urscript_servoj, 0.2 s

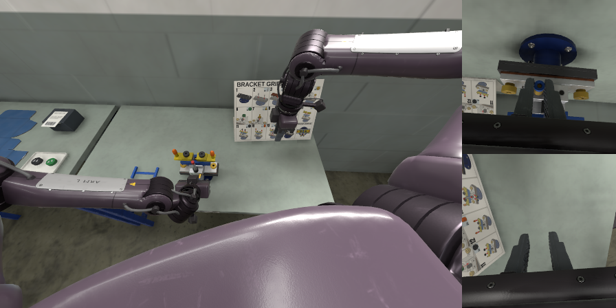R joints 131 60 -133 116 -76 14 70, 427 -299 232, 0 0 -100, -94 33 0, 25. L joints 83 30 -125 126 -25 -67 134, 404 25 98, 67 -23 -71, 32 95 0, 13. Torso joints 800. Base. Camera 122 -22 678, 52 -16 -84, -30 -96 0
servoj([2.2850, 1.0394, -2.3231, 2.0235, -1.3183, 0.2506, 1.2235]) # right
rq_move(196) # right
servoj([1.4513, 0.5313, -2.1895, 2.1944, -0.4342, -1.1612, 2.3373]) # left
rq_move(226) # left
set_torso([0.800])
set_base([0.000, 0.000, 0.0000])

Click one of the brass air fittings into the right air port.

servoj([2.2844, 1.0389, -2.3233, 2.0222, -1.3177, 0.2509, 1.2227]) # right
servoj([1.4441, 0.5322, -2.1721, 2.1818, -0.4463, -1.1508, 2.3346]) # left
rq_move(255) # left
set_base([0.000, 0.000, -0.0001])
